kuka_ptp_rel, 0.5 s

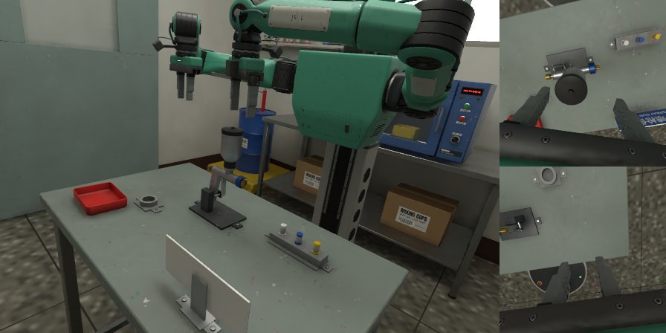R joints 96 66 -77 115 100 -105 51, 494 -342 311, 0 1 -100, 0 -100 -1, 36. L joints 108 13 -91 91 108 -92 -124, 539 -39 324, -2 1 -100, 38 93 0, 90. Torso joints 635. Base. Camera 1076 466 436, -72 -61 -34, -67 73 10

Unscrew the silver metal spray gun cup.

L: PTP_REL {A1 -1.05, A2 -2.90, A3 1.13, A4 -2.77, A5 -0.81, A6 -0.91, A7 -13.08}
